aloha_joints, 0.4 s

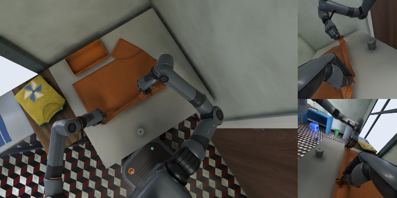R joints -3 56 23 118 104 -100 -31, 408 -348 899, -20 15 -97, 47 88 4, 0, tips 15 39 123, 24 52 125, 6 52 125, -13 48 121. L joints 61 34 -60 78 -75 69 131, 479 -75 845, -19 -3 -98, 10 99 -5, 0, tips 13 -38 123, 24 -49 125, 6 -52 125, -13 -48 121. Torso joints 556. Base. Camera 269 -220 2049, 9 -9 -99, -73 -69 0
[1.068, 0.590, -1.044, 1.354, -1.306, 1.197, 2.293, 0.00, 0.013, -0.038, 0.123, 0.024, -0.049, 0.125, 0.006, -0.052, 0.125, -0.013, -0.048, 0.121, -0.049, 0.981, 0.410, 2.060, 1.808, -1.738, -0.545, 0.00, 0.015, 0.039, 0.123, 0.024, 0.052, 0.125, 0.006, 0.052, 0.125, -0.013, 0.048, 0.121, 0.556, 0.000, 0.000, 0.000]

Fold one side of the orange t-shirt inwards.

[1.051, 0.531, -1.027, 1.203, -1.195, 1.250, 2.336, 0.00, 0.023, -0.079, 0.100, 0.022, -0.025, 0.112, 0.006, -0.039, 0.118, -0.012, -0.048, 0.121, 0.066, 0.988, 0.315, 1.860, 1.863, -1.747, -0.471, 0.00, 0.023, 0.079, 0.100, 0.022, 0.027, 0.112, 0.006, 0.040, 0.118, -0.012, 0.048, 0.120, 0.556, 0.000, 0.000, 0.000]
